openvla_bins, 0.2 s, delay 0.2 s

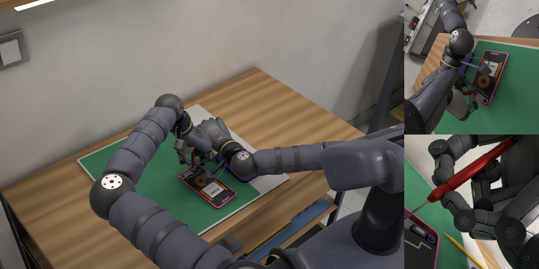R -5 -2 1458, -27 -1 96, -50 -85 -15, 0, tips 35 65 102, 21 42 64, 5 40 64, -10 38 59, -22 38 55. L -29 85 1341, -25 69 68, -95 -4 -31, 0, tips 18 -36 107, 19 -57 108, 6 -45 63, -10 -43 56, -22 -42 51. Base. Camera 1796, 2 -75 -66

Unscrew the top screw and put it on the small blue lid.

128 128 128 128 128 128 0 128 128 128 128 128 128 128 128 128 128 128 128 128 128 128 128 129 129 128 124 124 0 128 128 128 128 128 128 128 128 128 128 128 128 128 128 128 128 128 128
